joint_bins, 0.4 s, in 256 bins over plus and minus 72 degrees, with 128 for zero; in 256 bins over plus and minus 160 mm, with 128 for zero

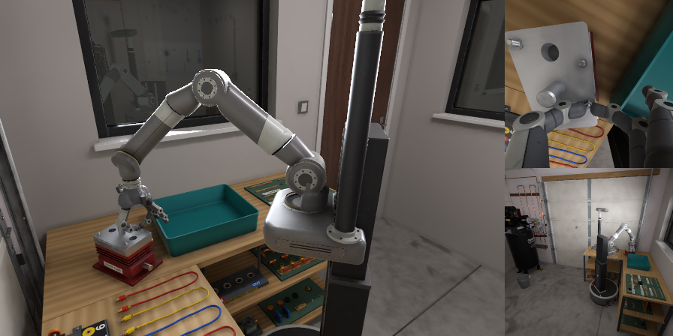R joints -3 44 3 90 -17 54 106, 664 55 153, 0 0 -100, -39 -92 0, 6, tips 0 -16 158, 30 100 174, 0 12 160, -30 100 174. Torso joints 834. Base. Camera 9 858 753, 24 -90 -35, -97 -25 0

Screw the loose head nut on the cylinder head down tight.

135 129 138 128 118 129 87 22 128 122 130 128 131 127 128 136 130 128 131 127 128 128 128 128
